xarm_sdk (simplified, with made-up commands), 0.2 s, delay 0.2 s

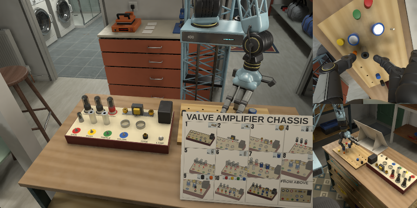R 536 240 109, 6 -3 -100, 93 -35 7, 49, tips 0 -37 176, 30 124 157, 0 35 178, -30 120 161. Base. Camera 1363 160 708, -74 -29 -61, -33 94 -5
arm.set_servo_cartesian([535.9, 239.9, 109.0, 176.1, 0.2, 69.4])
arm.set_gripper_position(274)
arm.move_thumb(0.0, -37.3, 176.0)
arm.move_index(30.3, 124.4, 157.2)
arm.move_middle(0.0, 35.1, 178.3)
arm.move_ring(-30.3, 119.7, 161.4)
base.move(0.0, 0.0, 0.0)

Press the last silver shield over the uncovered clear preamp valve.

arm.set_servo_cartesian([535.5, 241.7, 107.9, 176.1, 0.3, 69.4])
arm.set_gripper_position(273)
arm.move_thumb(0.0, -37.2, 176.1)
arm.move_middle(0.0, 34.7, 177.5)
arm.move_ring(-30.3, 124.1, 157.2)
base.move(-0.2, 0.0, 0.0)
